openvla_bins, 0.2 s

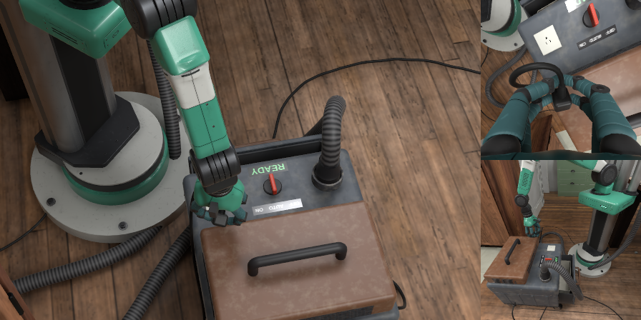R -37 101 1613, 2 39 92, 98 19 -11, 0, tips 18 -4 144, 18 6 143, -18 20 145, -18 -21 145. Camera 1932, -2 -54 -84

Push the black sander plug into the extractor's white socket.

127 121 134 143 158 139 0 128 128 128 128 128 128 128 128 128 128 128 128
